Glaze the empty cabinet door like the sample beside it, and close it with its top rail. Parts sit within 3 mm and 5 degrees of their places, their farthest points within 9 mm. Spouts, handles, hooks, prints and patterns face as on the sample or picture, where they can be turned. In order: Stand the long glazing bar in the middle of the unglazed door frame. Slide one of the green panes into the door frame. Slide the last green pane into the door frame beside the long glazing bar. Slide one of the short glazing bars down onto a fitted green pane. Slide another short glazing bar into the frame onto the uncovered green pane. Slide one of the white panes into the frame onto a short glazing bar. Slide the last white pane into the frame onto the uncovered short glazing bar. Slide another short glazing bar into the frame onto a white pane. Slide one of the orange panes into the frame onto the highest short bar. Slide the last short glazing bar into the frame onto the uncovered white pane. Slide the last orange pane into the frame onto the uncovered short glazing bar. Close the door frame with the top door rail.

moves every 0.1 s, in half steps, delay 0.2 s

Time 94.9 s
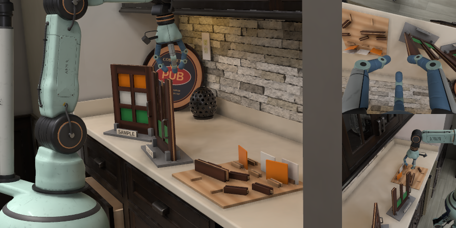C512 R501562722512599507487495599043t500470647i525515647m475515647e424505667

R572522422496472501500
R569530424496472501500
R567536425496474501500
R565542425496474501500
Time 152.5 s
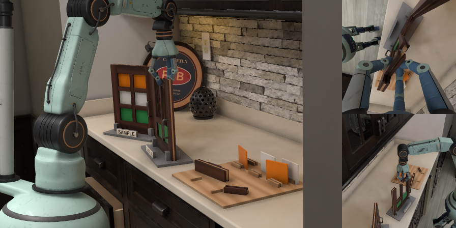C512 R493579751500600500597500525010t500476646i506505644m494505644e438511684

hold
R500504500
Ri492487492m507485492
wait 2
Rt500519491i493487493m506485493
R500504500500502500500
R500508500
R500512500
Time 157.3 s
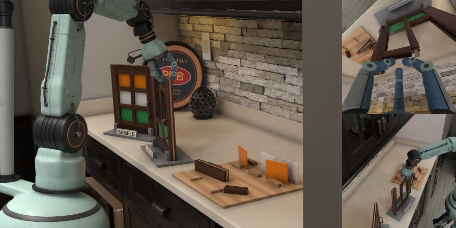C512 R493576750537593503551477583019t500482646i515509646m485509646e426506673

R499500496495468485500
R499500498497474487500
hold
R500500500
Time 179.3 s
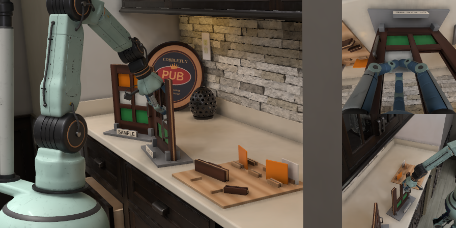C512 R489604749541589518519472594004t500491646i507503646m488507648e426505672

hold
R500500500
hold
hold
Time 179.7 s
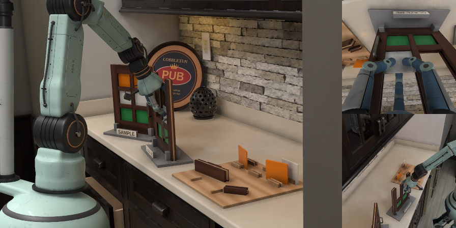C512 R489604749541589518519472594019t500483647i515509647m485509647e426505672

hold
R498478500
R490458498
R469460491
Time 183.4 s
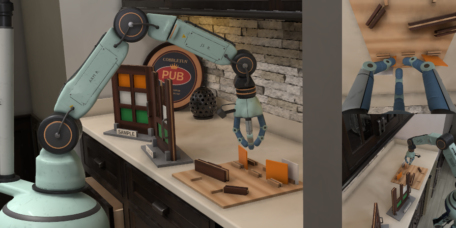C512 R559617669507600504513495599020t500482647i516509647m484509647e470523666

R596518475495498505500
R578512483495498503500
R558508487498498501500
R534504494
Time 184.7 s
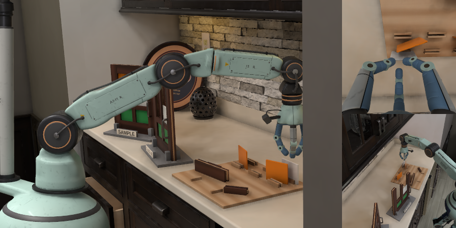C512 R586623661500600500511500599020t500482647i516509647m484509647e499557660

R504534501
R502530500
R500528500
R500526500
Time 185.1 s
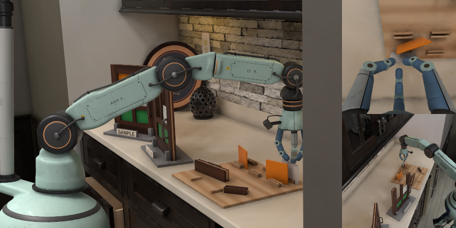C512 R586628662500600500511500599020t500482647i516509647m484509647e500559660

R500516500
hold
hold
Rt500505500i496497500m504497500
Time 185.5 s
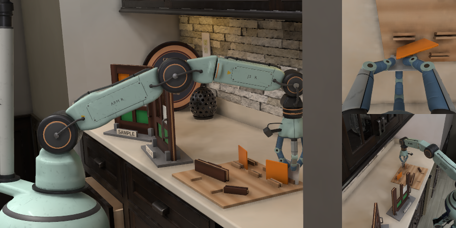C512 R586633662500600500511500599020t500482647i516509647m484509647e500560660

hold
Rt500505500i495497500m504497500
Rt500505500i495498500m505497500
Rt500505500i495498500m505498500
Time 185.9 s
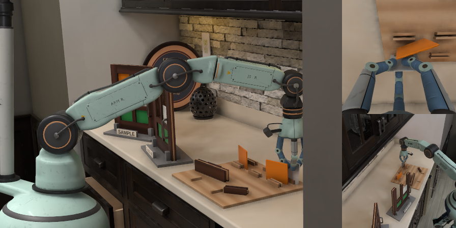C512 R586633662500600500511500599012t500487647i513507647m487507647e500560660

Rt500505500i495497500m505498500
Rt500500499i495497500m500500499
Rt500502499i498499499m503498498
Rt500505498i494498497m508495496
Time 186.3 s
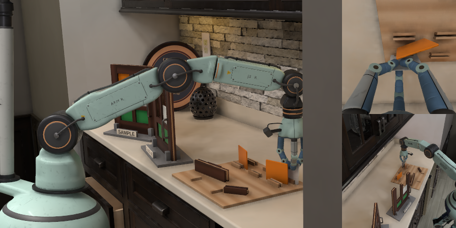C512 R586633662500600500511500599004t500491647i509504648m490506648e500560660

Rt500506498i495499496m509495496
Rm508495496
Rt500504498m507495496
hold
hold
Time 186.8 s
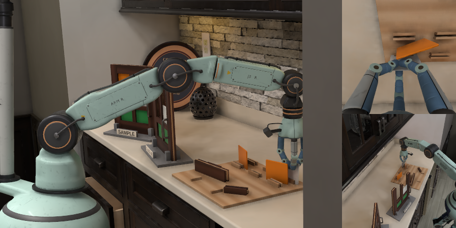C512 R586633662500600500511500599002t500492647i507504646m490506647e500560660

R500480500
R500460500
R500452500
R500458500
R500474500
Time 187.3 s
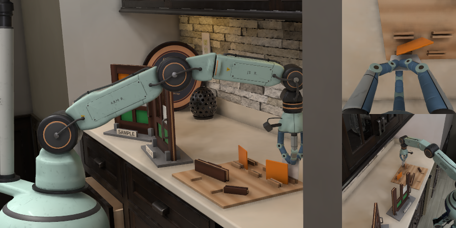C512 R586627662500600500511500599002t500492646i507504646m490506647e500559660

hold
hold
hold
hold
Ri495500498m507494496
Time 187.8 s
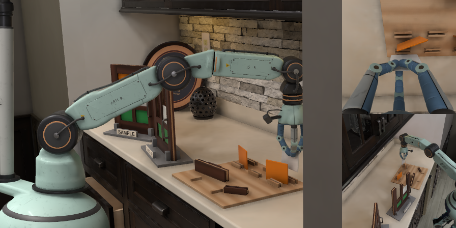C512 R586623662500600500511500599002t500492646i507504646m490506647e499559660

hold
hold
R489484510504500484500
R477464521509502469500
R454442537510502465500
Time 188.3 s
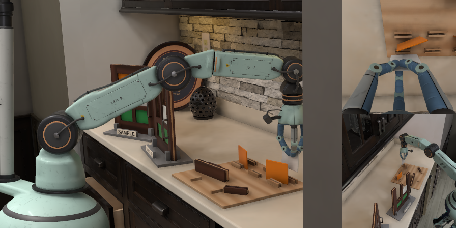C512 R586623662501600500511499599002t500492646i507504646m490506647e499559660

R444438548512502468500
R437440557511502472500
R435442561510504476500
R432442562509504479500
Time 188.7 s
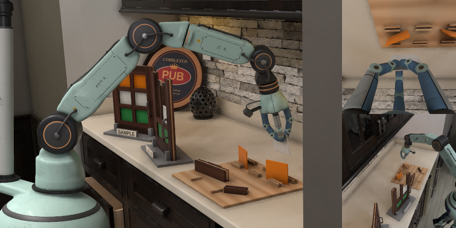C512 R578611671526596508511489599002t500492646i507504646m490506647e480531664

R432444564508502481500
R433448567508502485500
R433448567509502490500
R433448567508502492500i496501499m507493496
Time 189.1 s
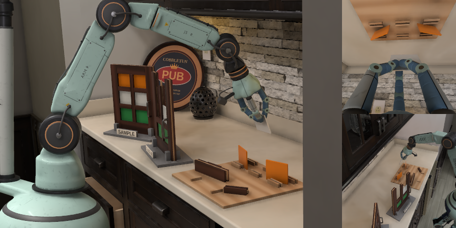C512 R564598685542590513511481598002t500492646i507504646m490506647e458515668

R433450567506502491500
R433452569506502493500
R433454569505500497500
R432454570504500499500
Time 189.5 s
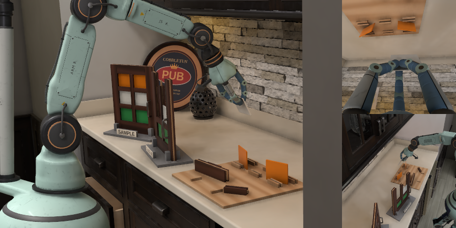C512 R549587700549586517511475596002t500492646i508504647m490506647e440508669

R432456570504502501500
R432456570503502503500
R432456570503502505500
R432458570503500507500
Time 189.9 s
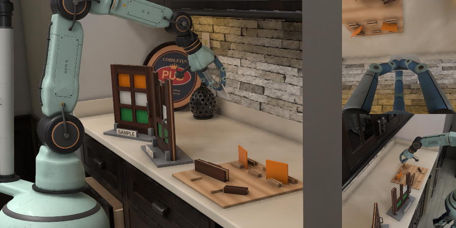C512 R534577715550584519512472595002t500492646i508504647m490506647e427505667

R432460570502500509500
R432462572502502511500
R429462574501502513500
R431464574500502516500
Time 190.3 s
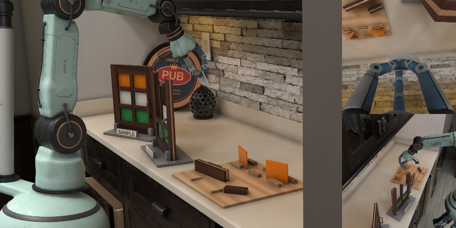C512 R519568731546586519514471595002t500492646i508504647m490506647e422504665

R431468574500502518500
R431472576499502522500
R428474578498502524500
R433482575496502528500
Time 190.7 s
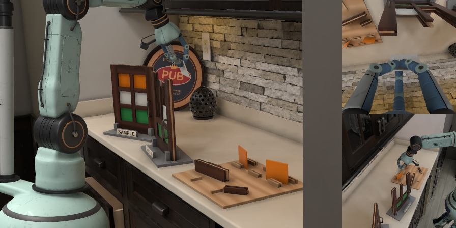C512 R503560746537591518520473594002t500492646i507504647m490506647e424505668

R441490566495500530500
R452500555494500534500
R466504541494500534500
R484504523497500522500
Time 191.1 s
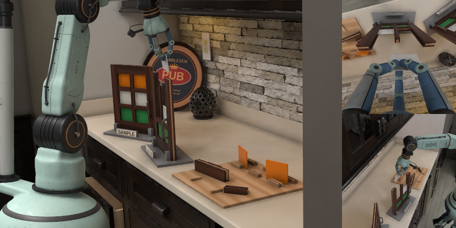C512 R489557761518597515526481595002t500492646i507504647m490506647e430508678

hold
hold
R499500498500500500500
hold
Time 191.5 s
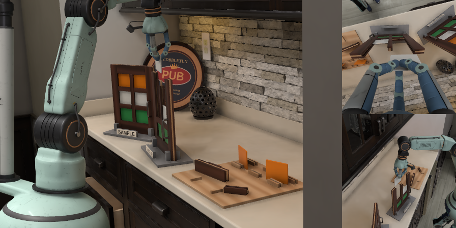C512 R485557765505599512528487595002t500492646i507504647m490506647e436511686

hold
hold
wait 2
R500512500502500500500
R498520500504500499500
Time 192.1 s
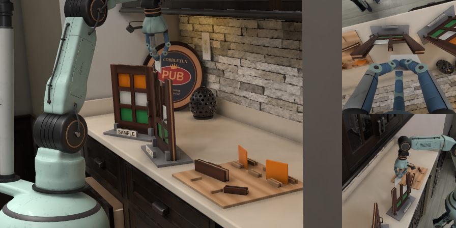C512 R485557765505599512528487595002t500492646i507504647m490506647e435511686

R498514500
R498504500502500500500
hold
hold
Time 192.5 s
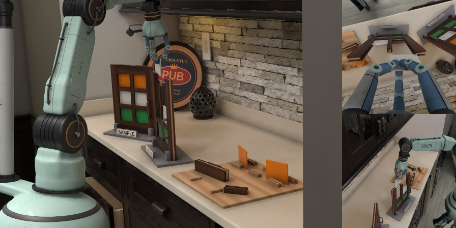C512 R485560765505599514528485595002t500492646i507504647m490506647e435510685

hold
Ri496500498m508494495
hold
hold
R500502500
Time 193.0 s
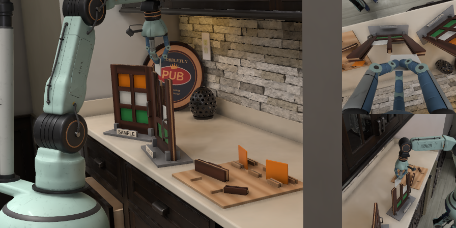C512 R485560765505599514528485595002t500492646i507504647m490506647e435510684

R498504500
R498508500
R500512500
R500518500
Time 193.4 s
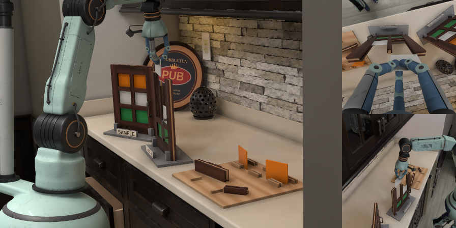C512 R485561765505599514528485595002t500492646i508504646m490506647e434510684

R500524502
R499522504494500499500
R499518506488502497500
R498516510486502497500
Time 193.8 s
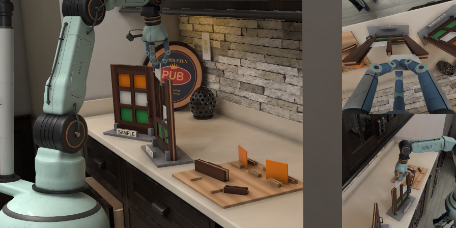C512 R485565765505599514528485595002t500492646i508504646m490506647e434510684

R498514510486500497500
hold
hold
R500500500
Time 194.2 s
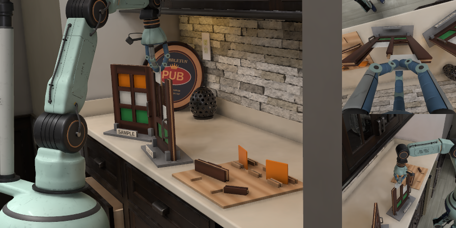C512 R484568767507600504528494596002t500492646i508504646m490506647e436512689

hold
hold
hold
hold
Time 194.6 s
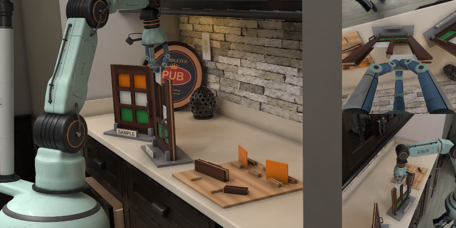C512 R484568767507600504528494596002t500492646i508504646m490506647e436513690

hold
R500500500500498500500
R500506500
R500510500
R500514500
R500514500
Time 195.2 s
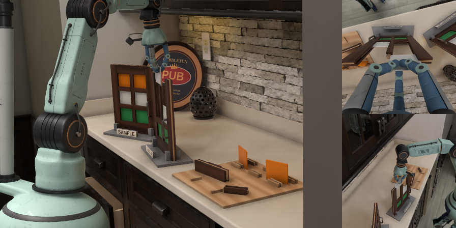C512 R484569767507600504528494596002t500492646i508504646m490506647e436512690

R500510500
hold
hold
hold
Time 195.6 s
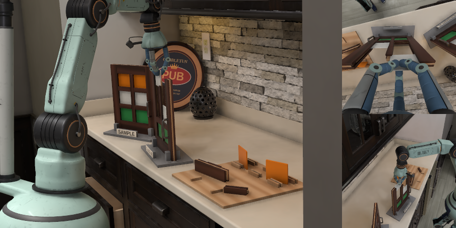C512 R484571767507600504528494596002t500492646i508504646m490506647e436512689

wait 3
R500520500501498496500
R498542500502498490500
R496550499505500481500
R495550497507500471500
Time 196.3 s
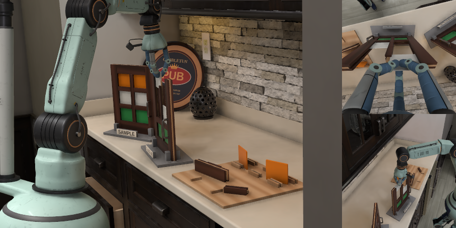C512 R485574767509599505527493596002t500492646i508504646m490506647e436512689

R493548496508500467500
R493550496510500467500
R494550499509500471500i494497497m508495496
R496552499508498473500
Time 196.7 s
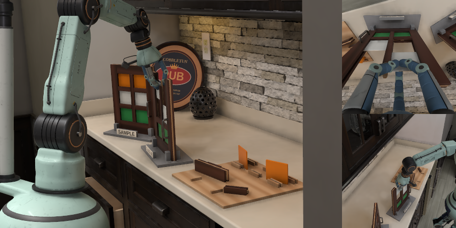C512 R484585767530595510524483595003t500492646i508504646m490506647e431509684

R496562499504498482500
R498564500
R500554500
R500534498m509495495
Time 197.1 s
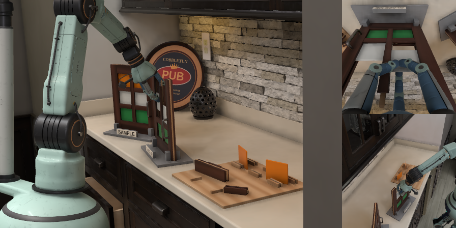C512 R484598767545588514520475595003t500492646i507503646m488507648e428508682

R500514498
hold
R500502500t500501499i497500498m507496496
Rt500497500i501502500m503498498
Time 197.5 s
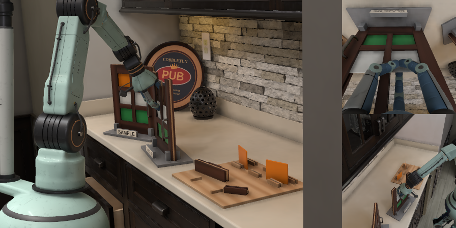C512 R484604767544588514520475595003t500493646i507503646m488507648e429509685

Rt500494500i504504500m500499498
Ri504504501
Ri504504501m500499498
Ri502502501
Rt500499501i501500500m501499499
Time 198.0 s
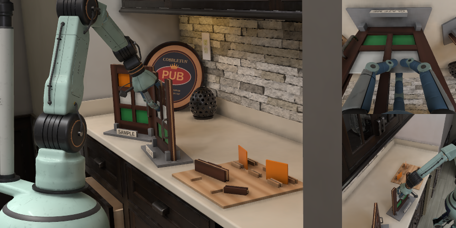C512 R484604767544589514520475595010t500487646i511506646m487507647e429509685

Rm502499499
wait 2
R499498506t500494500i504502500m498501499
R497496512t500493500m497502499
R497496514t500495500i503502500
R497496514t500499500m498501500
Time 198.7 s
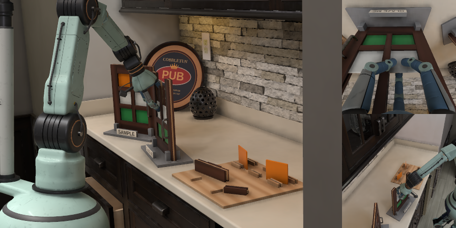C512 R484604768544588514520475595015t500484647i514507646m486508646e429510686

Rt500501500m499500501
R498498501m500500501
hold
R500500500
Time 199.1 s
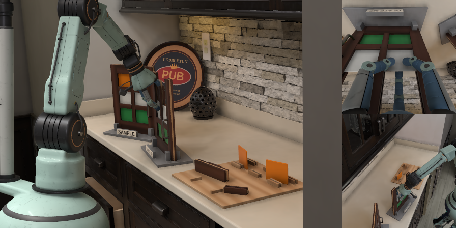C512 R483603770544589514520475595020t500481647i516509646m484509646e430510687

R500496500
R498480500
R490464498
R467466490
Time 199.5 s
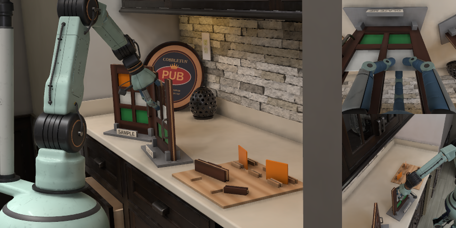C512 R483602770544589514520475595020t500482647i516509646m484509647e430510687

R444478485
R428486481
R428492481
R454496487
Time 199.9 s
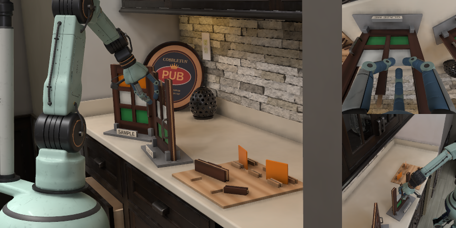C512 R474596767545588514520475595020t500482647i516509646m484509647e427508682

hold
hold
hold
hold
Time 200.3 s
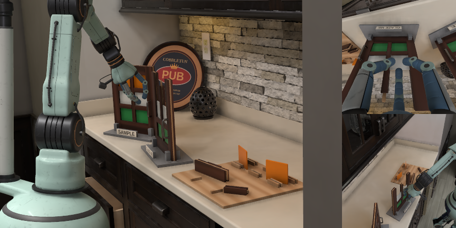C512 R466595765545588514520475595020t500482647i516509646m484509647e424506678

hold
hold
R512502456499502504500t500494500i505503500m495503500
R527502410498504508500t500489500i510506500m490506500
R534502391500504510500
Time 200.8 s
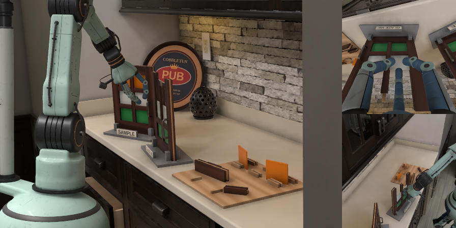C512 R466595764544589514521475595020t500482647i516509646m484509647e424506678

R536504391498504510500
R538506398496504509500
R540508400495506511500
R542510399497506512500
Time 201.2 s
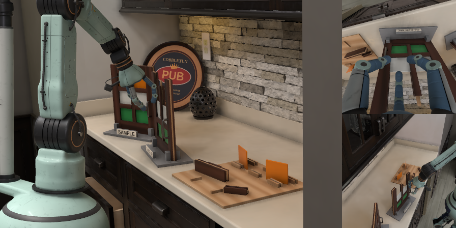C512 R474596741538592512525478594042t500471647i525514646m475514647e421504662

R544512399498504510500
R546514400496504509500
R549518403496504509500
R553520406496504509500
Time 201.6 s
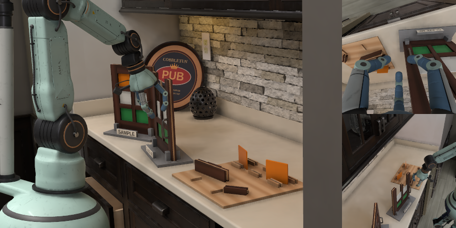C512 R483599719531595510529481594043t500471647i525515646m474515647e413503654

R553520404496506509500
R557522406496506509500
R558524409496504509500
R562524412496504509500
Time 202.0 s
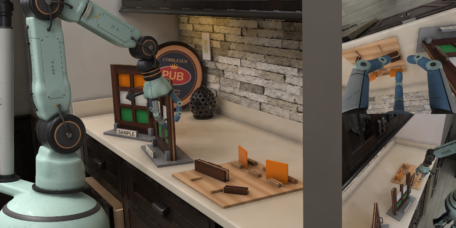C512 R494603698524597507534485593043t500471647i525515646m474515647e409503657

R564526410496504509500
R567528415496504509500
R569530417496506509500
R572532420496506509500
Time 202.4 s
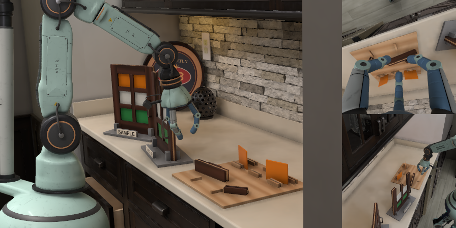C512 R507608678517598505537489592043t500471647i525515646m474515647e419504664

R575532423496504509500
R579532426496504509500
R582534431496504509500
R586532438496504509500
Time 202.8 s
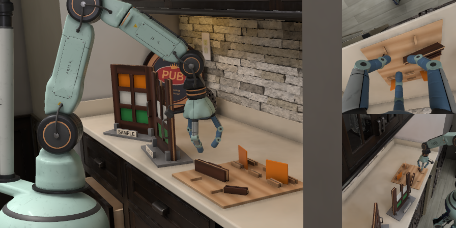C512 R522615661509600503541494591043t500471647i525515646m474515647e439507665

R584528448496504509500
R575522462498502508500
R561516475499502504500
R536508488
